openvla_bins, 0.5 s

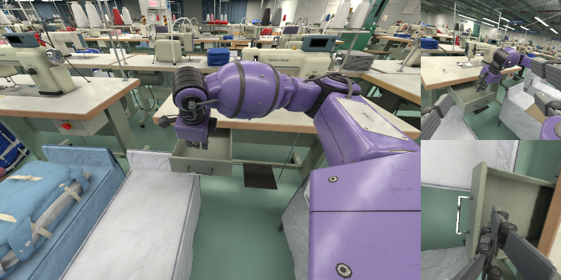R -46 19 530, -1 49 87, 17 -86 49, 0. L -315 -8 185, 76 -34 54, 61 12 -78, 128. Camera 479, 0 -78 -62

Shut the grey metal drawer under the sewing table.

132 206 126 130 130 113 0 128 128 128 128 128 128 255
